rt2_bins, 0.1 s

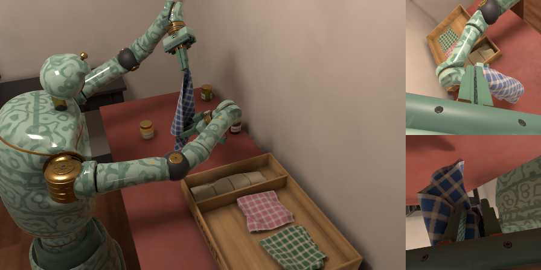R 535 -26 143, -64 49 -58, -62 -79 1, 24. L 551 -9 409, -7 -75 -66, -62 55 -56, 2. Base. Camera 239 -1020 906, 28 75 -60, 93 -35 -1

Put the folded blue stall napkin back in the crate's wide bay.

0 126 129 128 128 128 128 152 128 128 128 128 128 128 255 128 128 128
